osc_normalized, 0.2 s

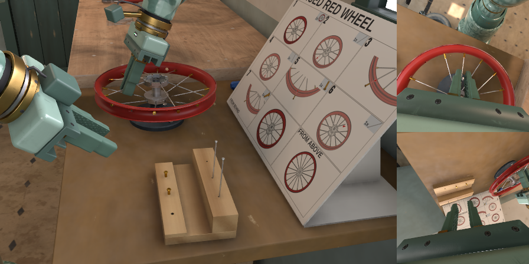R 592 -105 146, 41 59 -69, -64 73 25, 22. L 499 192 80, -33 -24 -91, -60 80 0, 9. Base. Camera 806 -490 406, -19 84 -50, 97 24 3

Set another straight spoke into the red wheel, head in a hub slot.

[0.015, -0.049, -0.026, -0.092, -0.239, 0.195, 0.60, -0.003, 0.000, 0.047, 0.000, 0.000, 0.000, 0.71, 0.000, 0.000, 0.000]
